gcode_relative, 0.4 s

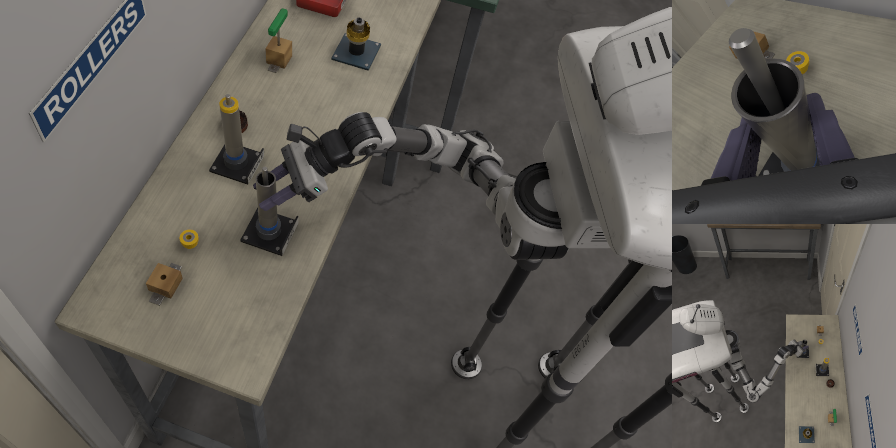R 726 -131 134, 81 24 -53, 28 -96 -1, 37. Base. Camera 653 649 1224, -5 -55 -84, -100 3 4

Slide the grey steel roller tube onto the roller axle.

G91 G1 X0.0 Y0.0 Z0.0 A0.0 B0.0 C0.0 S49.7
